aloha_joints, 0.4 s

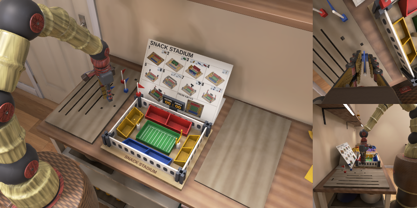R joints -9 9 37 98 1 36 35, 537 80 116, 1 1 -100, -45 -89 -1, 17. Torso joints 280. Base. Camera -91 -569 1085, 55 34 -76, 51 -86 -1
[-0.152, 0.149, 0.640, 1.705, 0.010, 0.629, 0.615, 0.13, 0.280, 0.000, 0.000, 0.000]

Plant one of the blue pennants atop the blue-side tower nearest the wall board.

[-0.034, -0.084, 0.670, 1.953, 0.007, 0.599, 1.129, 0.00, 0.280, 0.000, 0.000, 0.000]
